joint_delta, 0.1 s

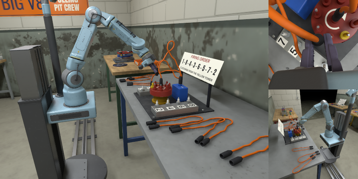R joints -23 22 -37 114 -37 18 58, 580 -135 1038, 48 -44 -76, -67 -74 0, 17. Torso joints 491. Base. Camera 195 -1173 1297, 21 92 -33, 97 -23 -3

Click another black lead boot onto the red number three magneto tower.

R528531490473500443505483 B500500500
